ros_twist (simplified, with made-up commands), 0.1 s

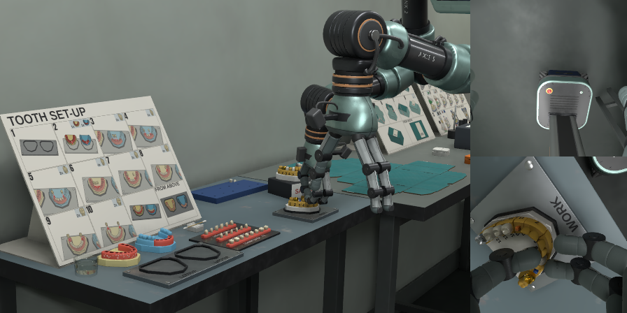R 236 -334 856, -6 -16 -99, 23 96 -17, 6, tips 0 -15 131, 12 12 130, -12 3 130. L 572 145 1020, 0 0 -100, 0 -100 0, 126, tips 0 75 145, 12 -74 147, -12 -74 147. Base. Camera 1363 995 1293, -56 -81 -19, -83 56 2

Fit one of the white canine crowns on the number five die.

right_twist: {linear: {x: -0.002, y: -0.012, z: 0.000}, angular: {x: 0.00, y: 0.00, z: 0.00}}
right_gripper: {position: 0.005}
right_thumb: {thumb_x: 0.000, thumb_y: -0.017, thumb_z: 0.009}
right_index: {index_x: 0.000, index_y: 0.000, index_z: 0.000}
right_middle: {middle_x: 0.000, middle_y: 0.015, middle_z: 0.005}
left_twist: {linear: {x: 0.000, y: 0.000, z: 0.000}, angular: {x: 0.00, y: 0.00, z: 0.00}}
left_gripper: {position: 0.126}
left_thumb: {thumb_x: 0.000, thumb_y: 0.000, thumb_z: 0.000}
left_index: {index_x: 0.000, index_y: 0.000, index_z: 0.000}
left_middle: {middle_x: 0.000, middle_y: 0.000, middle_z: 0.000}
cmd_vel: {linear: {x: 0.000, y: 0.000}, angular: {z: 0.00}}
